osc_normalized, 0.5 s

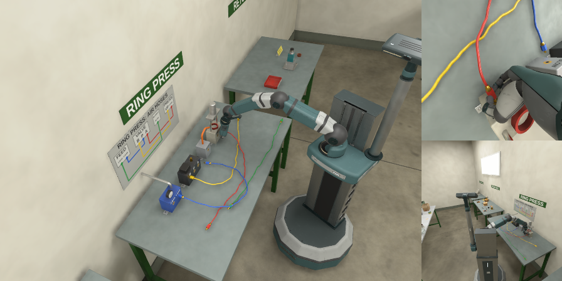R 272 -663 45, -36 -62 -70, 66 36 -66, 4, tips 18 34 106, 18 59 107, 7 46 62. Base. Camera 1258 542 1473, -42 -58 -70, -77 64 -7

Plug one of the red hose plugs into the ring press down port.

[0.003, -0.012, 0.000, 0.027, 0.019, -0.010, 1.00, 0.007, 0.053, -0.031, 0.015, -0.045, -0.039, 0.000, -0.006, 0.006, 0.000, 0.000, 0.000]
